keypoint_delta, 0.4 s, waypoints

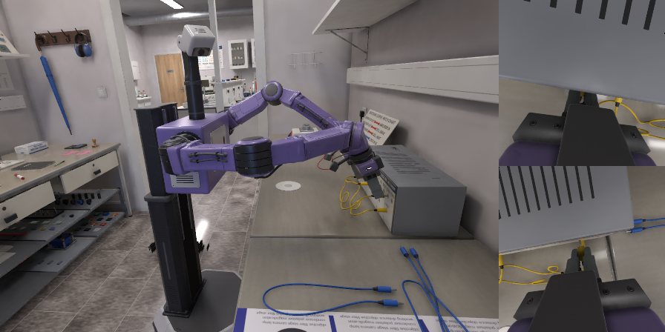R 384 373 801, 41 91 -6, -15 0 -99, 11. L 440 424 1100, 41 91 -5, -14 1 -99, 11. Base. Camera 486, -2 31 95, 100 6 0

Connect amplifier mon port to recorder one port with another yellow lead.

R504500499498501490502501511 L499499500502500510499500488 B500500500
